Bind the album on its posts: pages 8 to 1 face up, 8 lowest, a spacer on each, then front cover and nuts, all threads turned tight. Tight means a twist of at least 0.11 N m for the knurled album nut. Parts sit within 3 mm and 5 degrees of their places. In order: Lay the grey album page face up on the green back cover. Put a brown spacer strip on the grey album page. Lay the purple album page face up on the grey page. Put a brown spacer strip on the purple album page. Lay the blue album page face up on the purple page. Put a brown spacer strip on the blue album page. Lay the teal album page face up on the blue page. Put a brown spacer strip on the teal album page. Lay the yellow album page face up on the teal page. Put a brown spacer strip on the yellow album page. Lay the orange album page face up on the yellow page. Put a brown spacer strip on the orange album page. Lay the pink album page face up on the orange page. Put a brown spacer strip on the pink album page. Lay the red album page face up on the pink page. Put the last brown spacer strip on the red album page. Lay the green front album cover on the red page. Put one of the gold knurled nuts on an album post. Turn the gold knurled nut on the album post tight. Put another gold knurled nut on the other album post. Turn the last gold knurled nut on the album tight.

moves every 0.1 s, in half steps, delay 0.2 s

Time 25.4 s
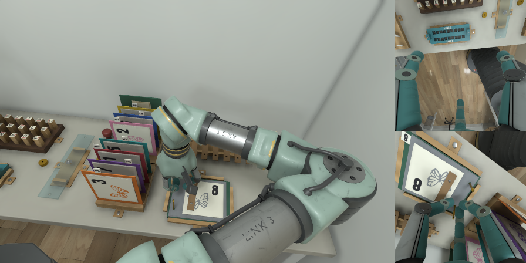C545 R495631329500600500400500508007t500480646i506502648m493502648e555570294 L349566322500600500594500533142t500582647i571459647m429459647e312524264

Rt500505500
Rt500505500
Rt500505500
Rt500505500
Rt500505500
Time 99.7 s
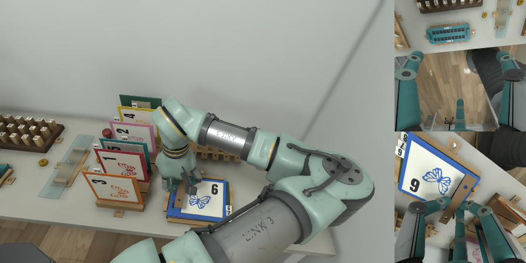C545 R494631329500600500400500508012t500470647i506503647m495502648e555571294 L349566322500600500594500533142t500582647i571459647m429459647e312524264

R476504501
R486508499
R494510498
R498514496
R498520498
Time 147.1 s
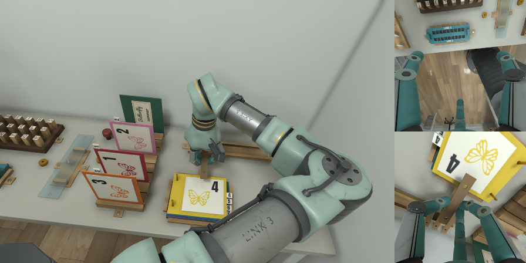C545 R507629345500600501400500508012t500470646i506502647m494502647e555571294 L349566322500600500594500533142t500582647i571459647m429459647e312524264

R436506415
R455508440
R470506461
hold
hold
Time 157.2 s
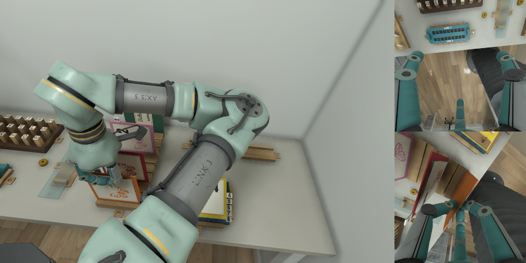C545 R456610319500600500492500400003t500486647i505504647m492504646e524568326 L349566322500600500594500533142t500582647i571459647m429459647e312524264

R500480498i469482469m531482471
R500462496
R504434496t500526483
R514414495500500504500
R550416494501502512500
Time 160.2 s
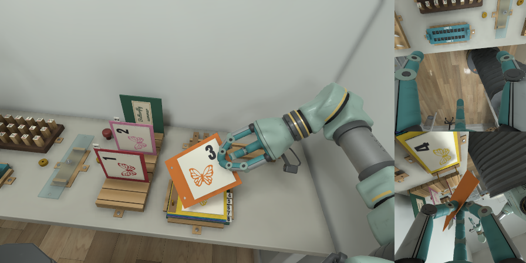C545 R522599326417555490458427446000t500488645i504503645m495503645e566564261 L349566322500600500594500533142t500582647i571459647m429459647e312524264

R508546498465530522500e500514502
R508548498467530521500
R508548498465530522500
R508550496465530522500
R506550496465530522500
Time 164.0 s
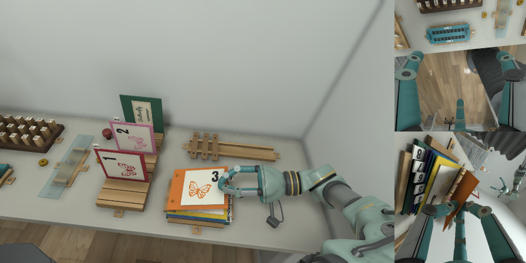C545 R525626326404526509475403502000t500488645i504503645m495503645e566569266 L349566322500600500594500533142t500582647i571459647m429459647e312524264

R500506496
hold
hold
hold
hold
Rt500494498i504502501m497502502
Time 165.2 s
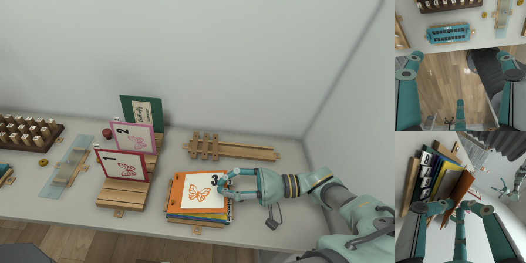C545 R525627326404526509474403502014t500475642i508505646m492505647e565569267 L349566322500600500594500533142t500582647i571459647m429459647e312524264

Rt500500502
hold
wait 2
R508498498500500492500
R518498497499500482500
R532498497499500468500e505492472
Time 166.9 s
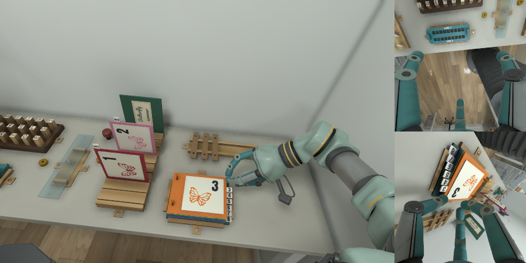C545 R530625336434575506425434507020t500465647i508505646m492505647e566563265 L349566321500600500594500533142t500582647i571459647m429459647e312524264

R468512603496500446500
R468514603496500446500
R470512603496500446500
R468514603498500446500e432536631
R468514601498500448500
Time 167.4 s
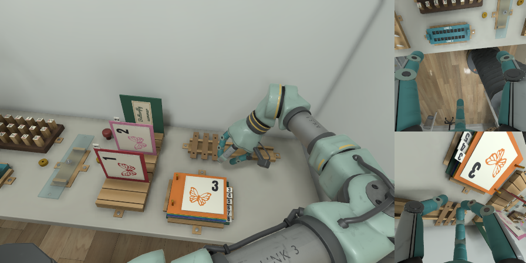C545 R526628355465594502407465508021t500464647i508505646m492505647e559569287 L349566322500600500594500533142t500582647i571459647m429459647e312524264

R472520591498500452500
R477524577498500460500
R484526549501500472500
R491522524501500484500
R496514506
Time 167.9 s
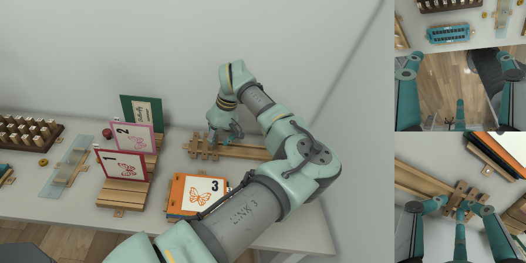C545 R521633375497600500400497508021t500464647i508505646m492505647e545574307 L349566322500600500594500533142t500582647i571459647m429459647e312524264

R500506500
hold
hold
hold
hold
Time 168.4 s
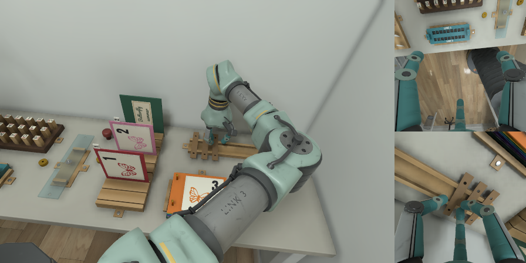C545 R521635376500600500400500508021t500464647i508505646m492505647e544575309 L349566322500600500594500533142t500582647i571459647m429459647e312524264

hold
R498504496
R498512496500498500500
R496518496
R496522496
R496520498500498500500
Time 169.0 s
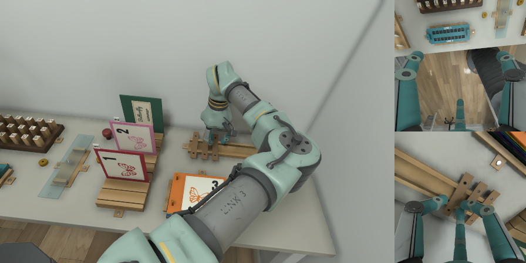C545 R521637376500600500400500507021t500464647i508505646m492505647e544575309 L349566322500600500594500533142t500582647i571459647m429459647e312524264

R498518498
R502512498
R504506496
R506502496
R506500496
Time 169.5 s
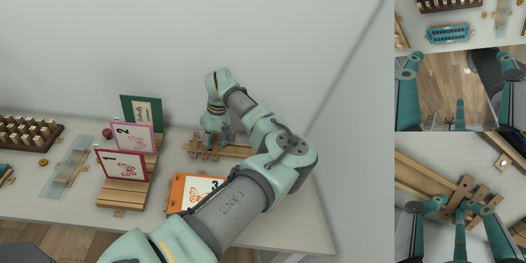C545 R521641376500600500400500506021t500464647i508505646m492505647e544577309 L349566322500600500594500533142t500582647i571459647m429459647e312524264

R502500498
R498502498
R496504498
R496506498
hold
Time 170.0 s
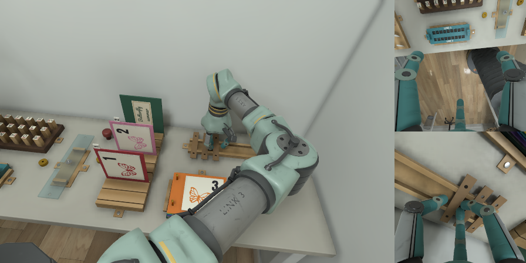C545 R522642376500600500400500506021t500464647i508505646m492505647e544577309 L349566322500600500594500533142t500582647i571459647m429459647e312524264

hold
hold
hold
Rt500505500i496498500m504497500
hold
Rt500505500i496498500m504498500
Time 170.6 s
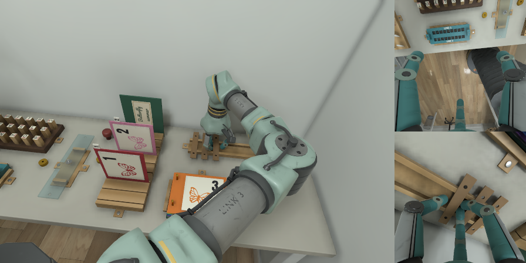C545 R521643376500600500400500506019t500466647i508504647m492504647e544577309 L349566322500600500594500533142t500582647i571459647m429459647e312524264

Rt500505500
R500492496t500503499i496498497m505498497
R498484494t500505498i492496495m509495494
R493466488t500506497i490495493m511494493
R487448477t500507498i490495495
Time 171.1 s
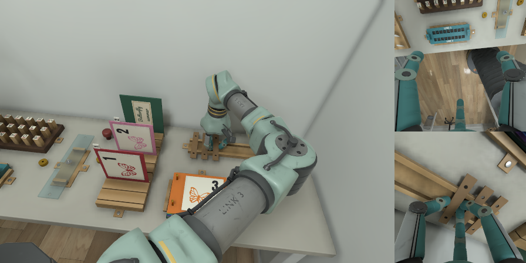C545 R521642376500600500400500506013t500470646i506503647m494503647e544577309 L349566322500600500594500533142t500582647i571459647m429459647e312524264

R476432457i490495495
R463424434
R450438408
R437460389
R430482375500502500500
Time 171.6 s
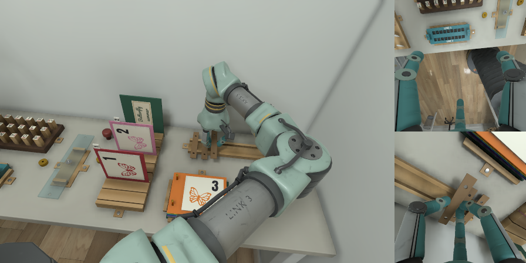C545 R517631368500600500400500506012t500470646i506503647m494502647e548573304 L349566322500600500594500533142t500582647i571459647m429459647e312524264

R426494369
R426498367
R426500369498502502500
R433504379
R443506396
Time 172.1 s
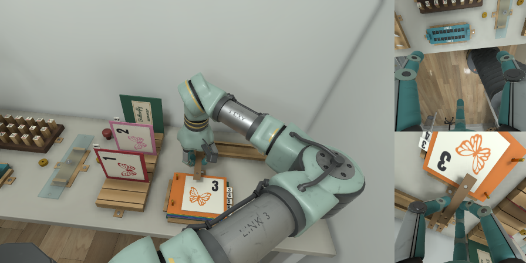C545 R503629344501600501400500507012t500470646i506503647m494502647e554571295 L349566322500600500594500533142t500582647i571459647m429459647e312524264

R459508424
R474506451
hold
hold
hold
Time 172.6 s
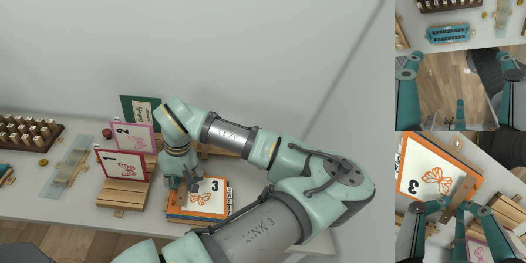C545 R495631329500600500400500508012t500470646i506503647m494502647e555571293 L349566322500600500594500533142t500582647i571459647m429459647e312524264

hold
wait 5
R490498498
R482498499
R472500501
R470502501
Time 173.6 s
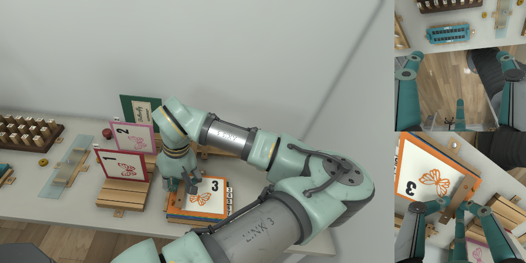C545 R494631329500600500400500508012t500470646i506503647m494502647e555572294 L349566322500600500594500533142t500582647i571459647m429459647e312524264

R476504501
R486508501
R494510498
R498512498
R498516498
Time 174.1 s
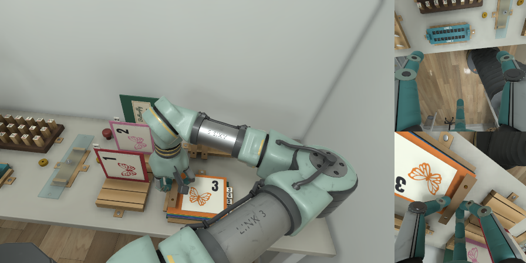C545 R490633330500600500400500508012t500470646i506503647m494502647e553573298 L349566322500600500594500533142t500582647i571459647m429459647e312524264

R498518498
R498516496
hold
hold
hold
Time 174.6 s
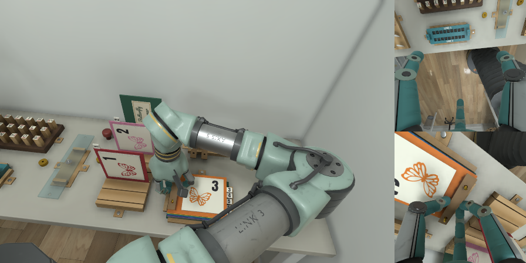C545 R489636330500600500400500508012t500470646i506503647m494502647e552574298 L349566322500600500594500533142t500582647i571459647m429459647e312524264

hold
Rt500496500i502502500m498502500
hold
hold
Rt500496500i502502500m498502500
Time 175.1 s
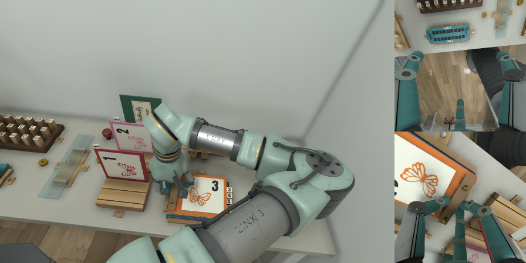C545 R489636330500600500400500508017t500468646i507504647m493504647e552574298 L349566322500600500594500533142t500582647i571459647m429459647e312524264

R500496498t500496500
Ri502501500m498501500
Rt500500501
Rt500502501
Rt500504501
Rt500504500
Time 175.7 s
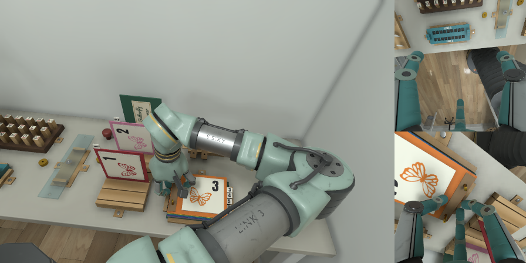C545 R490636330500600500400500508022t500465647i510506647m490505647e552574298 L349566322500600500594500533142t500582647i571459647m429459647e312524264

Rt500501499
Rt500498499
hold
Rt500497500
R500494498t500504501i505503500m495503500
R500480498500496500500t500512501
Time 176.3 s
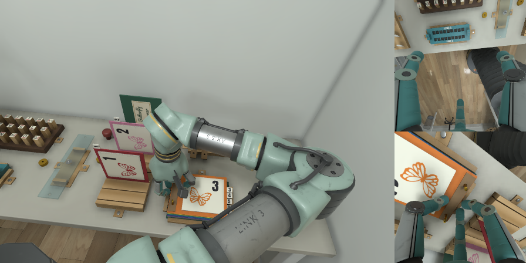C545 R490636330500600500400500508022t500466646i510506647m490505647e552574298 L349566322500600500594500533142t500582647i571459647m429459647e312524264

R500460500500490500500t500512500i504502500
R500434504500478500500t500511500i501501500m499501500
R501416512500466500500t500504497i493496496m507496496
R503408520500458500500t500504500i500500499m500500499
R503412524500454498500t500503500i502501500m498501500e489472519 Le502502502
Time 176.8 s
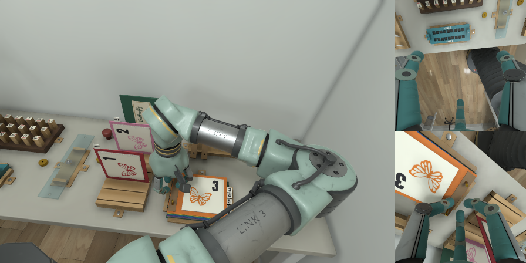C545 R490628330500600500400500499017t500480646i513507646m487507646e552572298 L349566322500600500594500533142t500582647i571459647m429459647e312524264

R505416528500452500500i504502502m496502502
R505418528500450500500
R505420528502448500500
R505420528502448500500
R503422528502448498500
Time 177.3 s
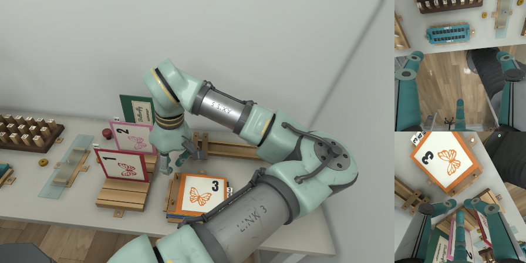C545 R491612336499600500406499467018t500483646i515508647m485508647e551567301 L349566322500600500594500533142t500582647i571459647m429459647e312524264

R499424528500450498500
R489434530500450498500
R477448531500450500500
R461464534500448500500
R448478536500448500500
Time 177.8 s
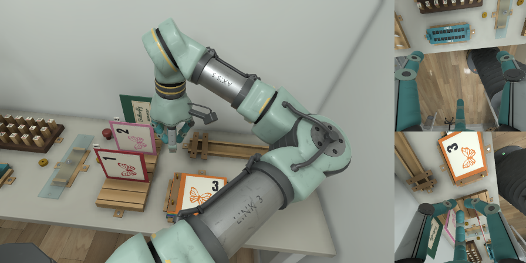C545 R490599342500600500422500437018t500483646i515508647m485508647e547562306 L349566322500600500594500533142t500582647i571459647m429459647e312524264

R436488537500448500500
R430496539502450500500
R426498537502450500500
R426500537502450500500
R426500537500450500500
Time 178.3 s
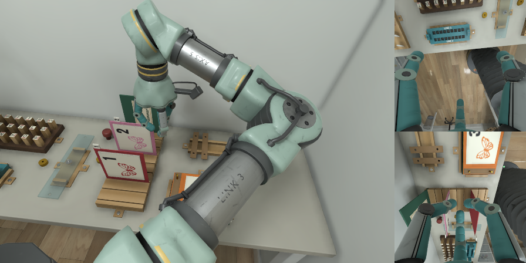C545 R479597350500600500448500415018t500483646i515508647m485508647e537559316 L349566322500600500594500533142t500582647i571459647m429459647e312524264

R426498537500450500500
R426498537500450500500
R430500537502452500500
R443504529502462500500
R461506520502472500500
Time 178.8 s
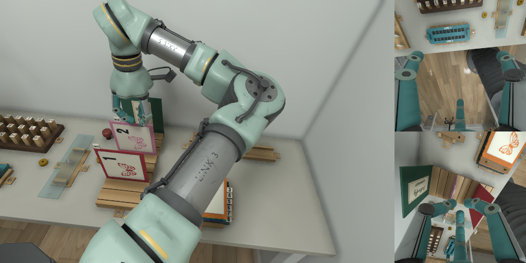C545 R465597358500600499479499402018t500483646i515508647m485508647e524556325 L349566322500600500594500533142t500582647i571459647m429459647e312524264

R478506509
hold
hold
hold
hold
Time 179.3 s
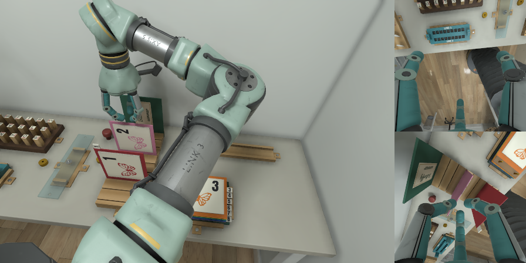C545 R460598361500600500492500400018t500483646i515508647m485508647e520556328 L349566322500600500594500533142t500582647i571459647m429459647e312524264

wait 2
R500506496
R498516496
R498530496
R498538498
R498542498
R500542498
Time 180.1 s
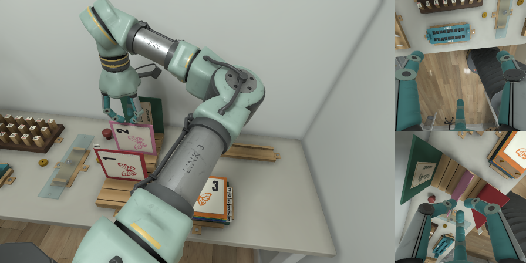C545 R460601361500600500492500400018t500483646i515508647m485508647e520558328 L349566322500600500594500533142t500582647i571459647m429459647e312524264

R500536498
R500526498
R500514498
hold
hold
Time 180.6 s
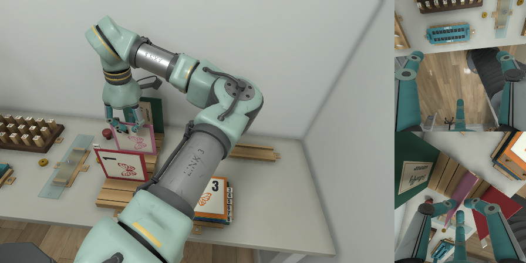C545 R460609361500600500492500400018t500483646i515508647m485508647e521562328 L349566322500600500594500533142t500582647i571459647m429459647e312524264

hold
Rt500504500i496498500m504498500
Rt500505500i495498500m505497500
Rt500505500i495497500m505497500
Rt500505500i495497500m505497500
Rt500499500i495497500m501500500
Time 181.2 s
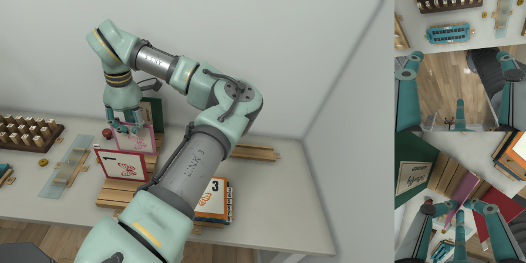C545 R460610361500600500492500400011t500486647i511507647m489506647e521563328 L349566322500600500594500533142t500582647i571459647m429459647e312524264

Ri494497499
Rt500503498i497498498m503498498
Rt500515493i485491489m516490490
Rt500525486i475484478m528484478
Rt500530480i468480468m533480469
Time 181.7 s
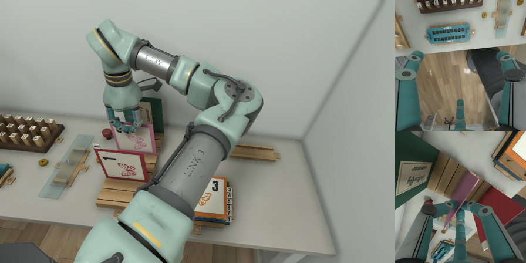C545 R460610361500600500492500400003t500488646i506505646m493505646e521563328 L349566322500600500594500533142t500582647i571459647m429459647e312524264

R500494496i469481470m531481471
R500480496t500528481
R500462496
R504432496500500502500m531481470
R514412495500500504500
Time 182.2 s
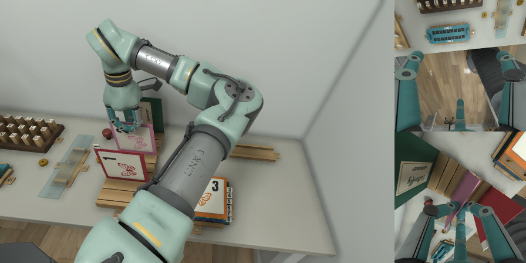C545 R460608361500600500491500400000t500490646i505505645m495505645e521562328 L349566322500600500594500533142t500582647i571459647m429459647e312524264

R550416494501500514500
R590434490501500524500
R624456489501500532500
R642470486504500536500
R650476485504500538500
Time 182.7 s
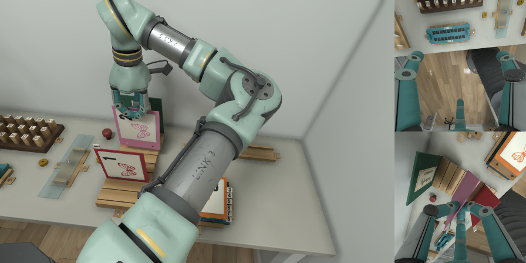C545 R470594360490599501491500400000t500490646i505505645m495505645e531557321 L349566322500600500594500533142t500582647i571459647m429459647e312524264

R650478485504500540500
R650480485504500540500
R646482486502502538500
R627488482494508536500
R603494479486516535500
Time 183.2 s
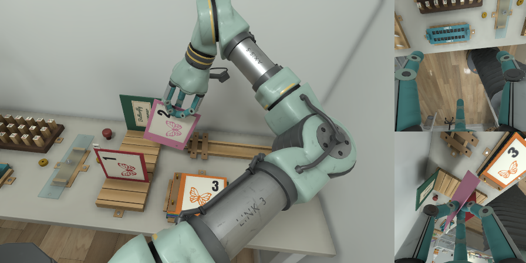C545 R498591358464593503491500400000t500490646i505505645m495505645e551563300 L349566322500600500594500533142t500582647i571459647m429459647e312524264

R573500477475524529500
R549506478469528525500
R535510478465530524500
R529512477465530522500
R527512477465530522500
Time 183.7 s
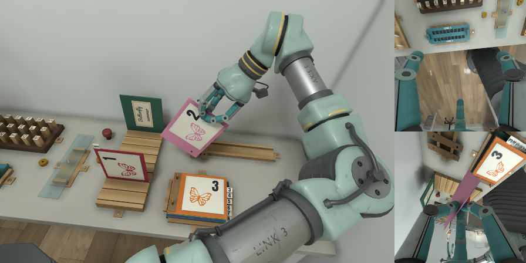C545 R513591354446584496479482404000t500490646i505505645m495505645e557565291 L349566322500600500594500533142t500582647i571459647m429459647e312524264

R527512477465530522500
R527510477465530522500
R529512477465530522500
R527512477465530522500
R527514475465530522500
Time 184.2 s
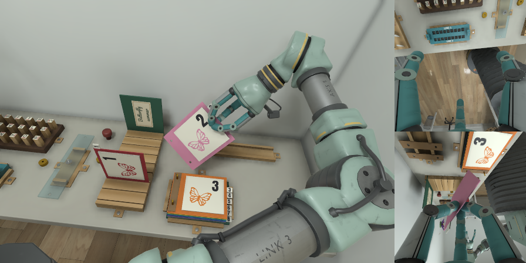C545 R518593350432573490465456417000t500490646i505505645m495505645e559566287 L349566322500600500594500533142t500582647i571459647m429459647e312524264

R525516473465530522500
R523520471465530522500
R519526467465530522500
R514532463465530524500
R510538460465530524500
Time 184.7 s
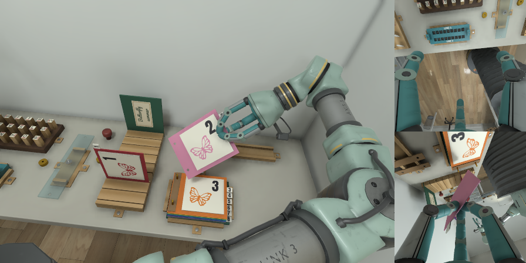C545 R523597345420559489459433438000t500490646i505505645m495505645e561567281 L349566322500600500594500533142t500582647i571459647m429459647e312524264

R506542456465530522500
R506544454465530522500
R504546454465530522500
R504548454465530522500e512504459
R504550454465530522500e510506460
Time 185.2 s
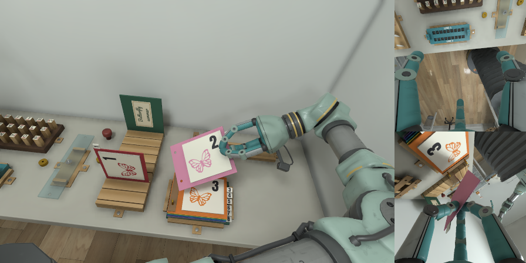C545 R524605337410544494460415465000t500490646i505505645m495505645e564567272 L349566322500600500594500533142t500582647i571459647m429459647e312524264

R504550452465530522500
R504548452465530522500
R502550456469526519500
R502550464475522515500
R501542476482514511500
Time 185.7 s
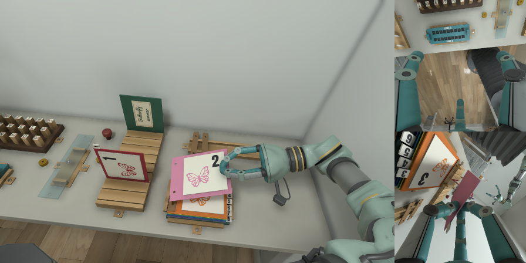C545 R525615329405530504470405493000t500490646i505505645m495505645e566568264 L349566322500600500594500533142t500582647i571459647m429459647e312524264

R499530488
hold
R498506496
hold
hold
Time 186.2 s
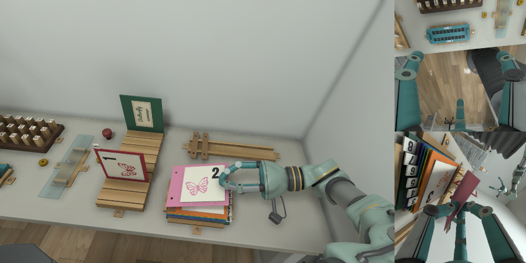C545 R525621327404526508474403503000t500490646i505505645m495505645e566568264 L349566322500600500594500533142t500582647i571459647m429459647e312524264

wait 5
R500498498
R500502498502502500500
R502506498
R502508496500504500500
R502510496500502500500
R500512496
